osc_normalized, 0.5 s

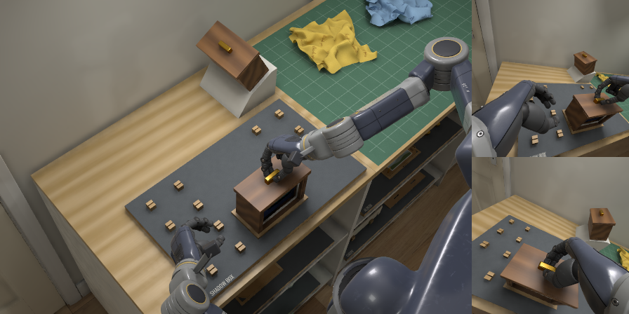R 481 -4 962, 1 27 -96, 100 -3 0, 9, tips 15 35 124, 24 59 125, 7 59 126, -9 38 59, -21 39 53. L 452 211 979, 4 -79 -61, -100 -3 -3, 23, tips 15 -28 125, 24 -66 125, 6 -66 125, -9 -40 66, -21 -39 59. Base. Camera 2 566 2047, 43 -40 -81, -68 -74 1

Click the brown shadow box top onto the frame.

[-0.014, -0.015, -0.048, 0.051, -0.096, 0.001, 1.00, 0.000, 0.000, 0.000, 0.000, 0.000, 0.000, 0.000, 0.000, 0.000, 0.000, 0.000, 0.000, 0.000, 0.000, 0.000, 0.000, 0.000, 0.000, 0.000, 0.000, 0.000, 0.51, 0.000, 0.000, 0.000, 0.000, 0.000, 0.000, 0.000, 0.000, 0.000, 0.000, 0.000, 0.000, 0.000, 0.000, 0.000, 0.000, 0.000, 0.000]
